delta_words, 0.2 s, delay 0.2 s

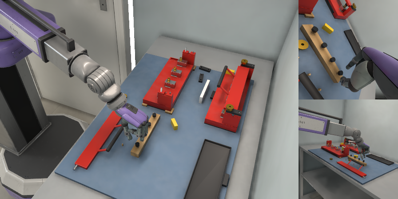R -43 736 581, -5 96 -29, 99 0 -16, 9, tips 15 27 122, 15 67 123, 6 36 87, -9 31 78, -18 33 70. Base. Camera 820, 0 69 72, 100 0 0

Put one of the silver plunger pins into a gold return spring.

R right 2 down 24 near 3 close 1t500500500i500500500m500500500r500500499l500500500
